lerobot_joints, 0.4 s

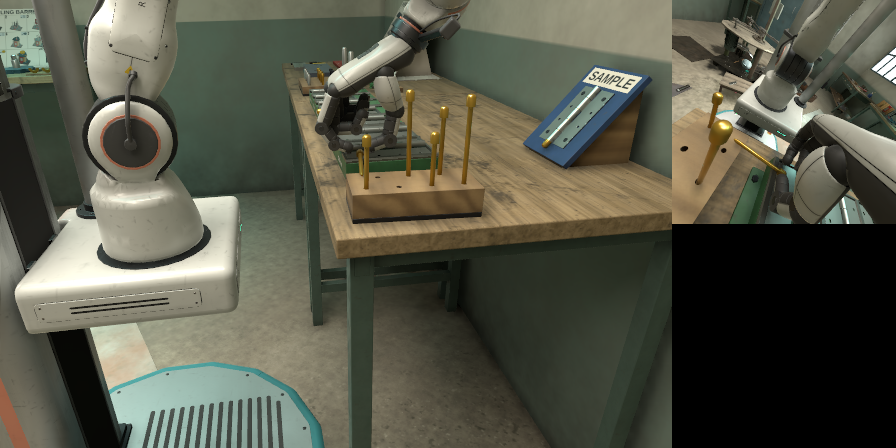R joints -9 11 107 -32 121 154, 404 73 870, -1 -1 -100, -99 13 1, 7, tips 24 46 155, 25 87 157, 9 61 105, -14 57 94, -31 55 85. Torso joints 361. Base. Camera 244 -710 1118, 13 89 -43, 99 -16 -2
{"j1.pos": -9.3, "j2.pos": 11.2, "j3.pos": 107.2, "j4.pos": -31.6, "j5.pos": 120.9, "j6.pos": 154.0, "grip.pos": 5, "thumb_x.pos": 24.4, "thumb_y.pos": 46.1, "thumb_z.pos": 154.6, "index_x.pos": 25.1, "index_y.pos": 87.0, "index_z.pos": 156.7, "middle_x.pos": 8.8, "middle_y.pos": 61.3, "middle_z.pos": 105.3, "ring_x.pos": -14.0, "ring_y.pos": 57.1, "ring_z.pos": 93.6, "little_x.pos": -30.6, "little_y.pos": 55.5, "little_z.pos": 84.6, "t1.pos": 361.5, "forward.pos": 0.0, "left.pos": 0.0, "turn_left.pos": 0.0}

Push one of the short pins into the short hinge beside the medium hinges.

{"j1.pos": -9.0, "j2.pos": 11.7, "j3.pos": 107.9, "j4.pos": -30.3, "j5.pos": 118.9, "j6.pos": 154.4, "grip.pos": 5, "thumb_x.pos": 24.5, "thumb_y.pos": 46.8, "thumb_z.pos": 154.4, "index_x.pos": 25.5, "index_y.pos": 87.3, "index_z.pos": 156.7, "middle_x.pos": 8.7, "middle_y.pos": 61.5, "middle_z.pos": 105.6, "ring_x.pos": -14.0, "ring_y.pos": 57.2, "ring_z.pos": 93.7, "little_x.pos": -30.4, "little_y.pos": 55.4, "little_z.pos": 84.7, "t1.pos": 361.5, "forward.pos": -0.1, "left.pos": 0.1, "turn_left.pos": 0.0}
